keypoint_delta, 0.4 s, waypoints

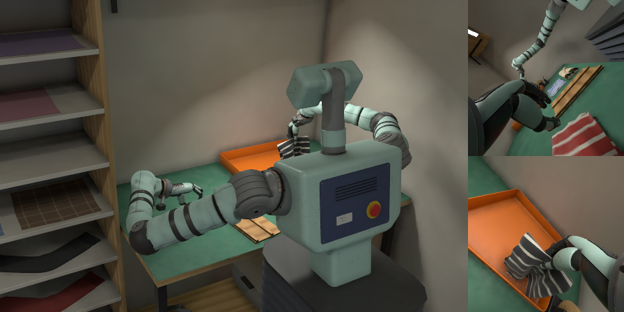R 262 873 1902, 8 99 -14, -46 17 87, 0, tips 12 43 103, 18 56 105, 4 57 105. L -108 922 1507, 42 88 23, -77 48 -43, 30, tips 13 -18 105, 18 -60 106, 4 -60 105. Base. Camera 1013, 1 44 90, 100 -2 0

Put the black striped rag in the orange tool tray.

R471573553484506531488500523t503517492i499488496m500493498 L500500500500500500500500500t500500500i500500500m500500500 B500500500
